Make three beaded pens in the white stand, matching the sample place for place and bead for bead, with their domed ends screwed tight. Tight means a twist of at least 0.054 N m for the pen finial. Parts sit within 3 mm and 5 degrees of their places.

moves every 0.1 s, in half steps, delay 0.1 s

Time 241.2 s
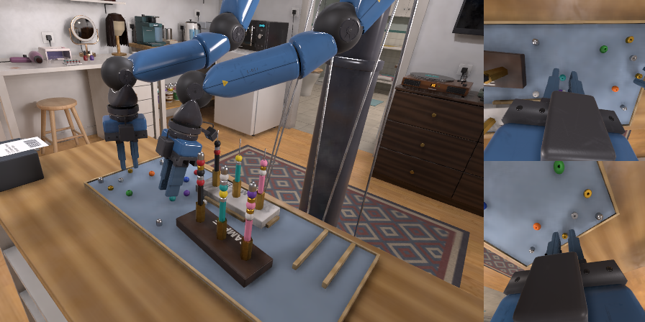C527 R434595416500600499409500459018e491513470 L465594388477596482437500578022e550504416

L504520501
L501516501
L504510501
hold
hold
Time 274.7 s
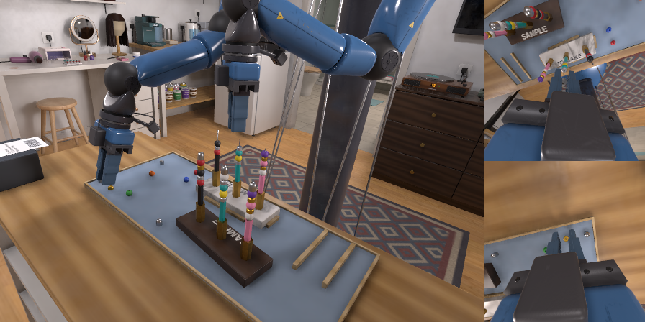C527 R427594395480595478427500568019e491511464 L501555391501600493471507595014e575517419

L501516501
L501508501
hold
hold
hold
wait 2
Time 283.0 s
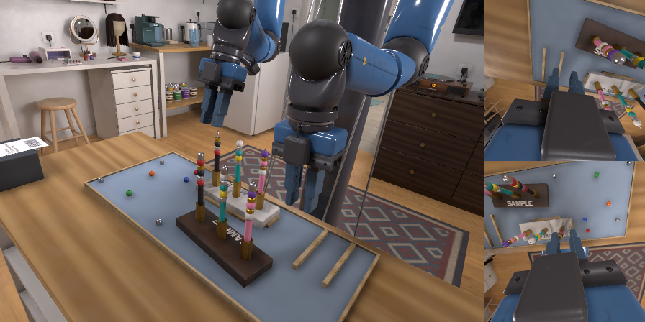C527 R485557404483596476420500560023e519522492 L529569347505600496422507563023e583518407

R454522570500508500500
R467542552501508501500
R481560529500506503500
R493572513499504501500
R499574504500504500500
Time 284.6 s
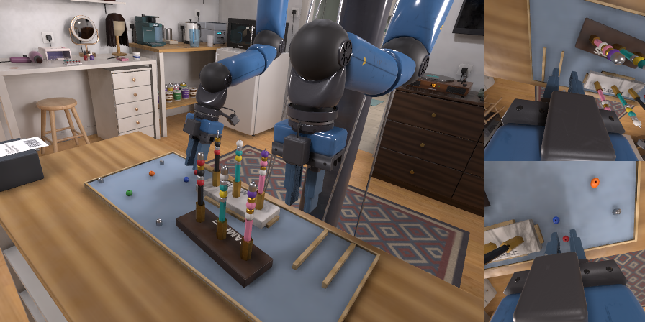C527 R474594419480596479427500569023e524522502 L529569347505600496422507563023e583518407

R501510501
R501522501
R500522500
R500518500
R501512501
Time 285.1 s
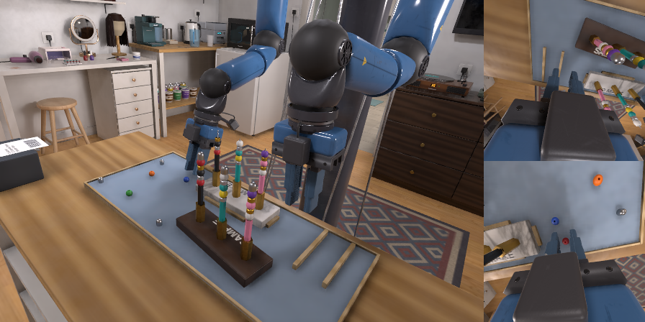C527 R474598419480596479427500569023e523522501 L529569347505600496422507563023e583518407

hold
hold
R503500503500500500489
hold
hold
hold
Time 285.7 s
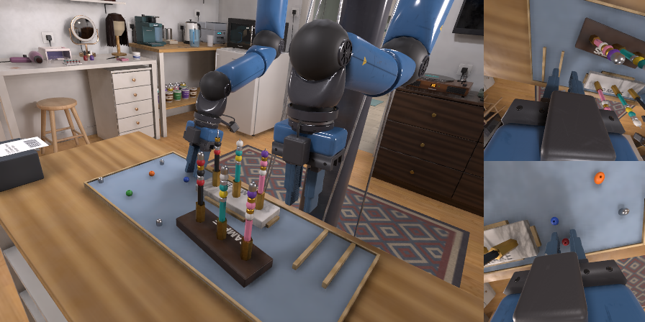C527 R475599419480596479427500569022e523522501 L529569347505600496422507563023e583518407

hold
hold
R500488503500502500500
R500472503500504500500
R500448500499508501500
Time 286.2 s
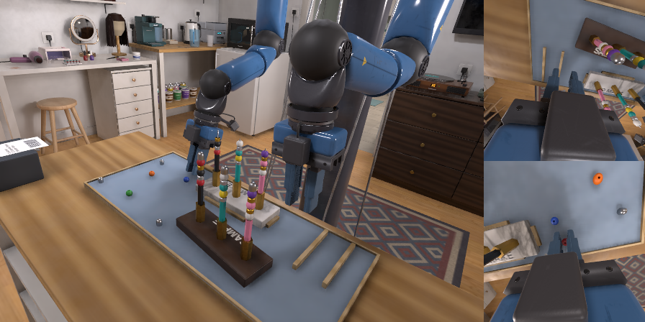C527 R474597419480596479428500569014e523522501 L529569347505600496422507563023e583518407

R500428500499512501500
R501412501500516500500
R503404500501518499500
R509404492500518500500
R517408478500520500500
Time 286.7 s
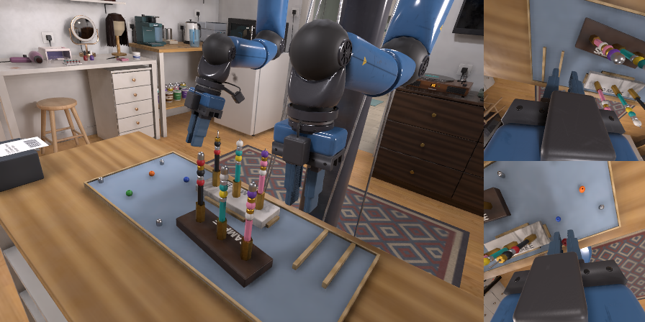C527 R475575419477596481438500578014e524522503 L529569347505600496422507563023e583518407

R530420459500520500500
R542436446500518500500
R545452440503516500500
R543462444501514499500
R535474458500512500500
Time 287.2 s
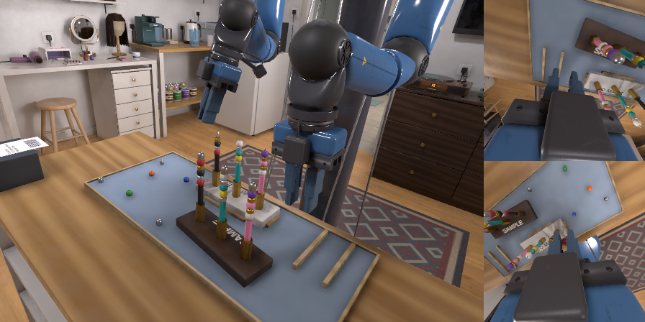C527 R484556406474596486452500588014e519522491 L529569347505600496422507563023e583518407

R523484472500508500500
R512500486499506499500
R506512497499506499500
R501516501
R501514501
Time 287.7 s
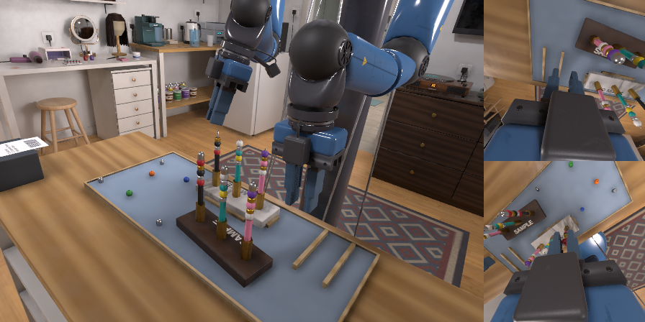C527 R488555400473596488459500591014e518522484 L529569347505600496422507563023e583518407

R501510501
hold
hold
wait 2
R503502503
R504506504
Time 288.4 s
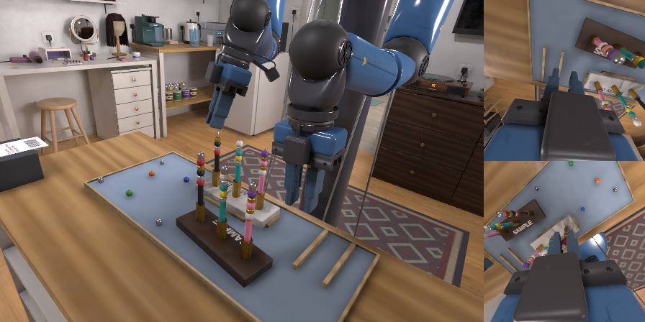C527 R488557400473596488459500591014e518522484 L529569347505600496422507563023e583518407

R504506504
R503504503
R500504500
R497504500
R499506501
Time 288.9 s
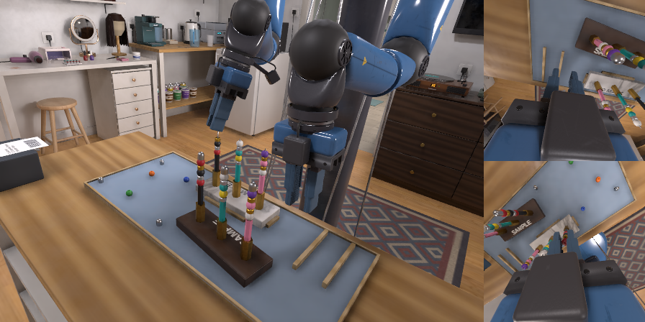C527 R488559400473596488459500591014e518522485 L529569347505600496422507563023e583518407

R501506501
R501504501
hold
hold
hold
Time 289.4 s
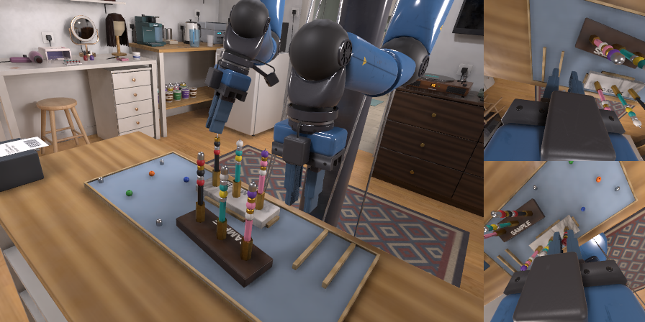C527 R488560400473596488459500591014e518522485 L529569347505600496422507563023e583518407

R501508501
R503514503
R503516503
R501512501500500500509
R501506501
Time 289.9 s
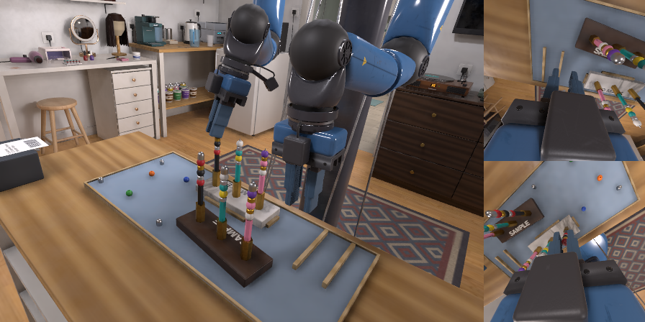C527 R488563401473596488459500591014e519522486 L529569347505600496422507563023e583518407

R501502501
hold
R501498501 L501498501
R501486501 L499488499497496503500
R499476501500498500500 L494474494496490507500
R489474503501490501500 L490458490493482513500
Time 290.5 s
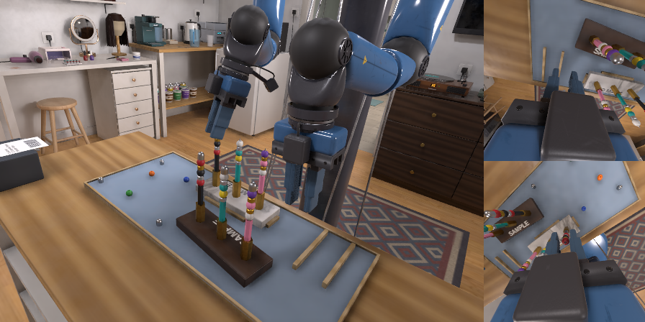C527 R488562400474596488459500591023e519522486 L528568347505600495422507562023e583518407

R477476502503482500500 L486444486490476518500
R466486502506472500500 L485436484491474520500
R458496502507466499496 L486432483491472520500
R455500502507464499500 L485434481490472521500
R455500502506464500500 L485436481490472521500
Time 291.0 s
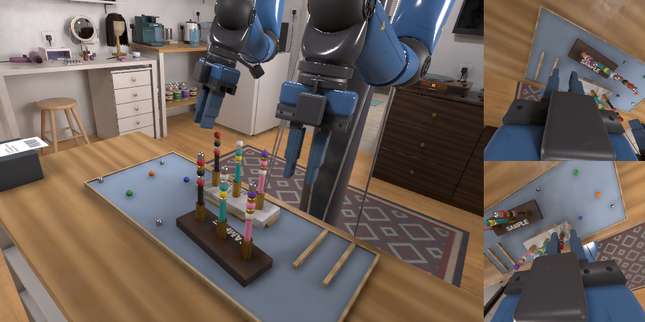C527 R481557401477596486441497581023e517521484 L525552343491599487410497543023e584518407

R456500504506464500500 L486438483490474518500
R456500504506464500500 L489442486491476517500
R455500502506464500500 L490458490493482513500
R455500502507464499500 L494476494496490507500
R456500504507464499500 L497488497499496504500
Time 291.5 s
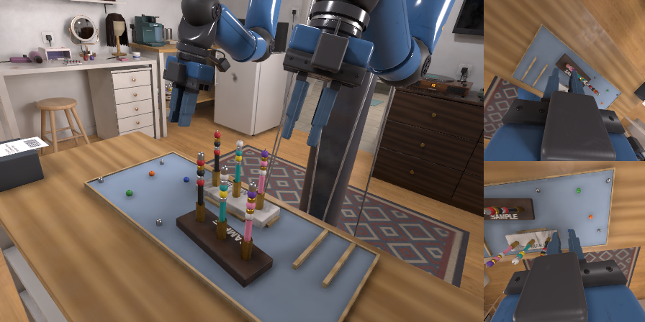C527 R468558401483597485417494555019e513521480 L521537338479594475404484521023e583517406

R456500504506464500500 L500496500
R456500504506464500500
R456498504507464502500
R456500504508464500500
R455500505507464499500
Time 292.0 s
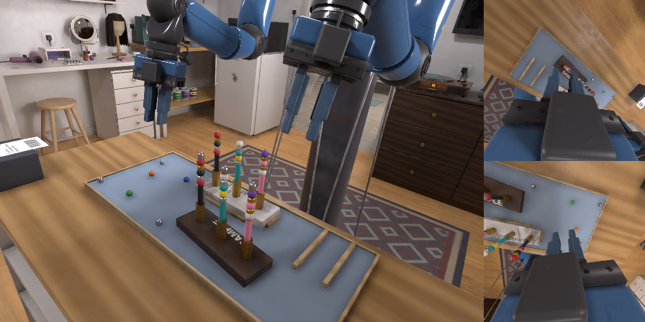C527 R455558401489598486403492523019e506519475 L520535337478594474404483520023e583517405

R455500505506464500500
R456500504506464500500
R456498504506464500500
R456498504506464500500
R456500504507464499500
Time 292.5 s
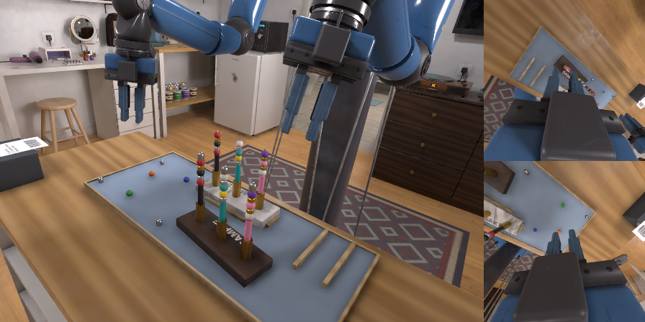C527 R442558402494599489401493488019e497515469 L520536337478594474404483520023e583517405

R455500505507464499500
R455498505506464500500
R457498505506464500500
R457500505506464500500
R457500505506464500500
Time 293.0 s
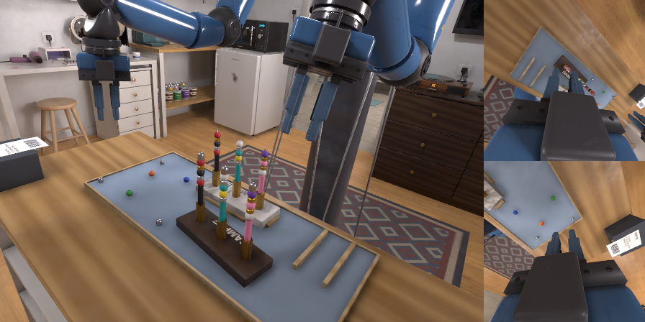C527 R430558403498600494411496454019e488510463 L520536337478594474404483520023e583517405

R463506505506466500500
R473512504506468500500
R487514504506476500500
R497512503503486500500
hold
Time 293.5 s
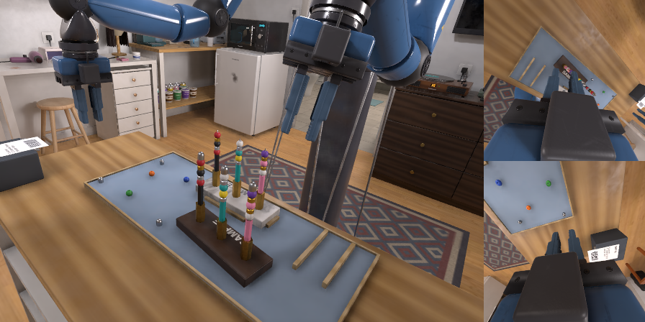C527 R421561403500600500429500429019e480504459 L520536337478594474404483520023e583517405

R501500501
hold
hold
R501500501 L501500501
R503506503e494502494 L501506501e496506496
R503518503e494514494 L501520501e496518496
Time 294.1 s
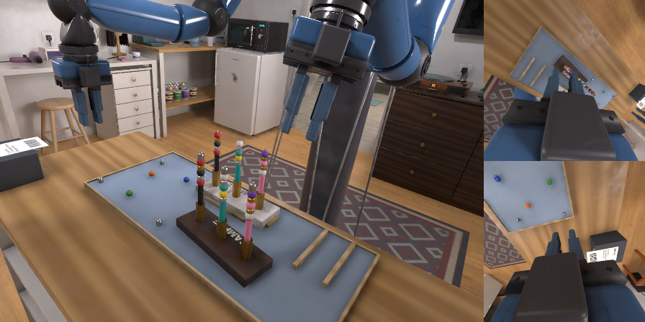C527 R420562403500600500431500428019e480504459 L520536337478594474404483520023e583517405

R501532501e494528494 L501532501e496532496
R501544501e494534494 L501542501e496540496
R501552501e494536494 L501552501e499542499
R501550501e494534494 L501552501e499540499
R501542501e494534494 L503544503e497538497
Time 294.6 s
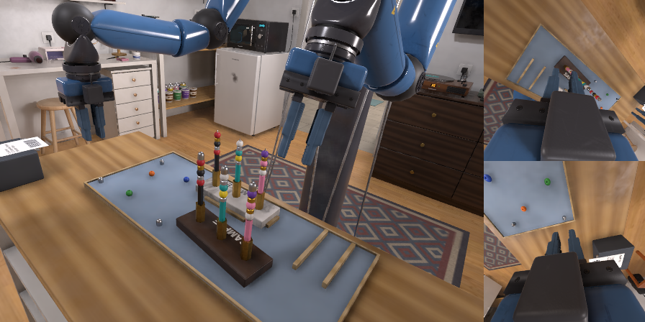C527 R421572404500600500431500428019e480513459 L520546337478594474404483520023e583526406

R503536503e494534494 L503538503e496538496
R503536503e496534496 L501536501e496538496
R501538501e494534494 L501536501e494538494
R501538501e494534494 L501538501e496538496
R501538501e494534494 L501540501e496538496
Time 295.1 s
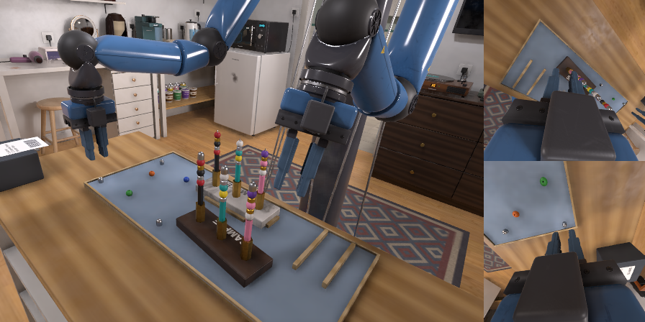C527 R421583404500600500431500428019e480524459 L520557337478594474404483520023e583538406

R501538501e494534494 L501538501e496538496
R501538501e494536494 L501538501e496538496
R503530503e496536496 L501532501e493538493
R503518503e496528496 L501520501e493528493
hold
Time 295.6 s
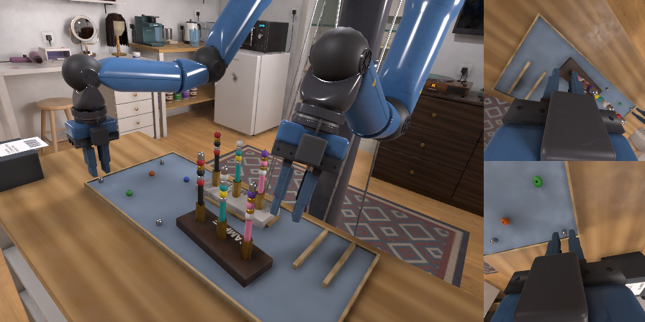C527 R421594404500600500431500428019e480535459 L520568337478594474404483520023e583549406

hold
R501500501
hold
hold
R501506501
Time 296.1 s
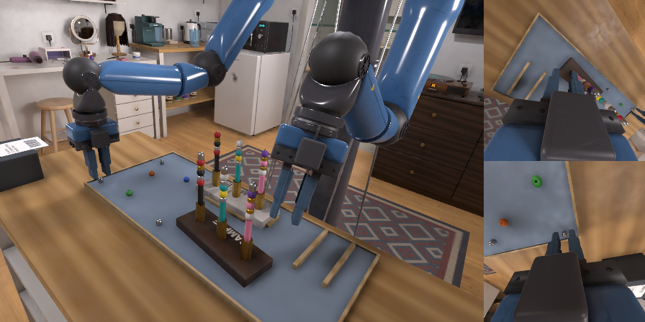C527 R421595404500600500431500428019e480537459 L520569337478594474404483520023e583550405

R503512500
R504518501
R503520503
R503516503
R501510501
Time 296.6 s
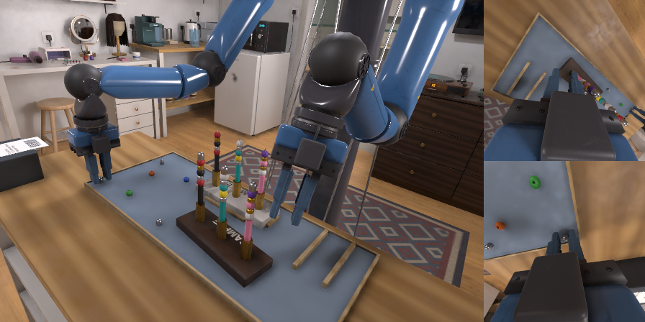C527 R421599403500600500431500428019e480537459 L520569337478594474404483520023e583550405

R501506501
hold
hold
R501498501500498500490
hold
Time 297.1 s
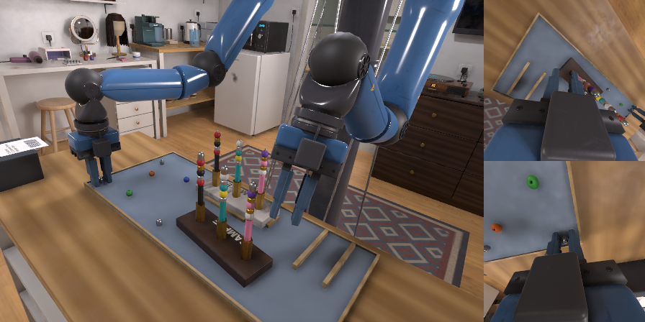C527 R421600403500600500431500427019e480537459 L520569337478594474404483520023e583550405

hold
hold
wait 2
R503496503500500500497 L501496501
R503488503e496484496 L501488501e496488496
R501476501e496470496 L501476501e497474497
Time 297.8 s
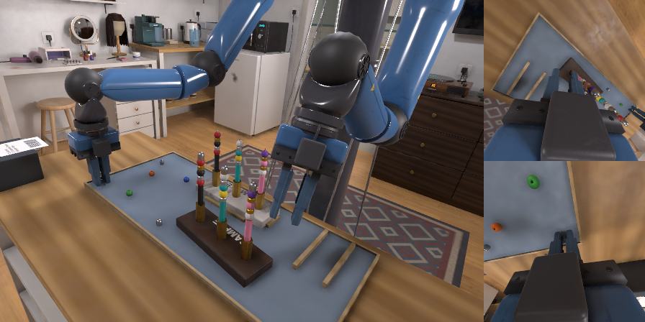C527 R421600403500600500432500427011e480537459 L520568337478594474404483520023e583550405

R501462501e494458494 L503464503e497462497
R501454501e496454496 L501454504e496458496
R503448503e496454496 L500448503e493456493
R503452503e496456496 L501454501e494456494
R501460501e494454494 L501460501e496458496
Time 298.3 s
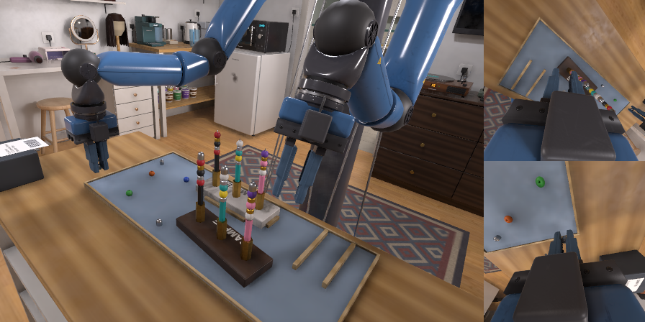C527 R421589403500600500432500427011e480528459 L520558338478594474404483520023e582541405

R501462501e494454494 L501462501e496458496
R501458501e494454494 L501460501e496458496
R501462501e496454496 L501462501e497458497
R501462501e494454494 L503462503e497458497
R503460503e496454496 L503462503e497458497
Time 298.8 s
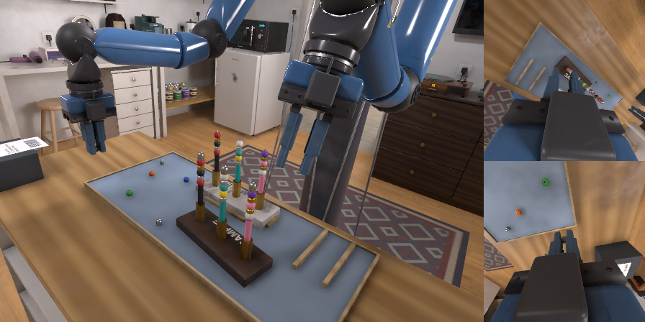C527 R421578403500600500432500427011e480517459 L520547337478594474404483520023e582530405

R503458503e496454496 L501458501e496458496
R501458501e494454494 L501458501e494458494
R501460501e494454494 L501460501e496458496
R501462501e494454494 L501462501e497458497
R503464503e494454494 L501464501e497458497
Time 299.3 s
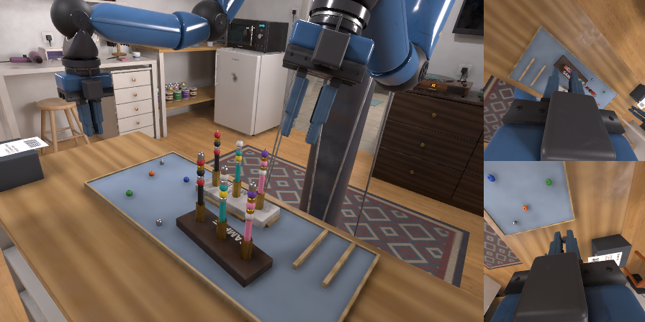C527 R421567403500600500432500427011e480506459 L520535337478594474404483520023e582519405

R501468501e494454494 L501470501e499458499
R501480501e494462494 L503480503e500468500
R501490501
hold
hold
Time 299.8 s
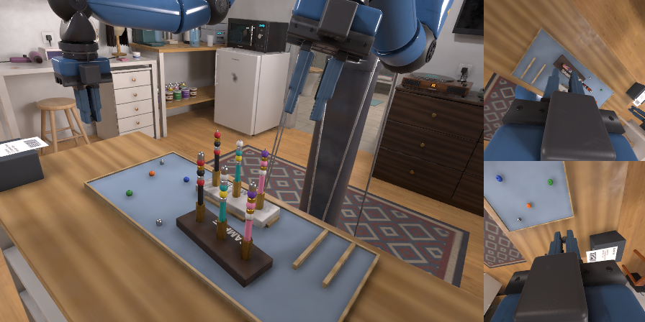C527 R421560403500600500432500427011e480497459 L520529338478594474404483520023e583511406

hold
hold
R516498502499498501500 L501498501
R530496499499494501500
R554494495500486500500
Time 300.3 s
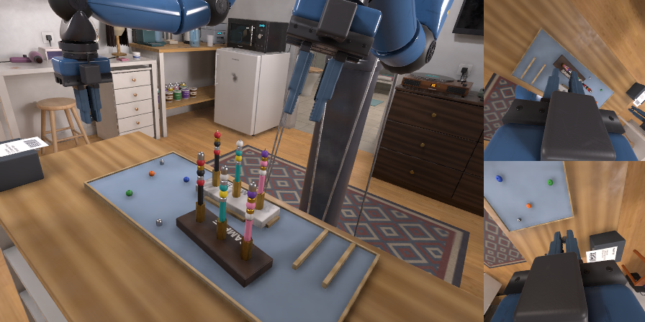C527 R422560403500600500432500427011e481498459 L520529337478594474404483520023e583511406

R576492493500480500500
R592494489500478500500
R599494487500476500500
R602492488500474500500
R603492489501474499500
